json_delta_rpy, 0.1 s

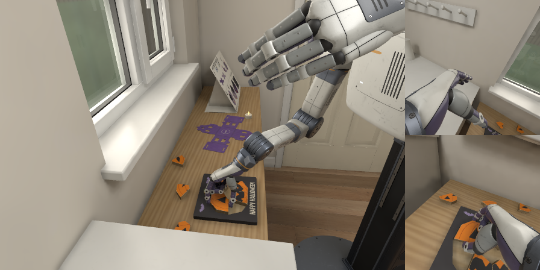R 510 -77 749, 15 33 -93, 92 -39 2, 37, tips 15 12 125, 15 85 126, 6 43 69, -10 41 62, -21 39 56. L 473 171 1268, 38 -66 -65, -89 -44 -8, 96, tips 15 12 123, 21 -106 124, 4 -106 125, -13 -107 122, -28 -104 102. Base. Camera 627 504 1355, -11 -85 -51, -99 15 -5

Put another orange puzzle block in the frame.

{"right": {"grip": 0.23}}
